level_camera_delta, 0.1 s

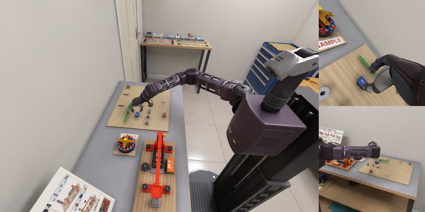R -120 682 714, -2 99 12, -100 -2 -3, 37, tips 12 15 105, 20 65 106, 5 64 106, -8 33 55, -18 33 50. Base. Camera 1614, 3 66 75, 100 -4 0

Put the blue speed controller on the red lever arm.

R496514517485510498501t500500500i500500500m500500500r500500499l500500500
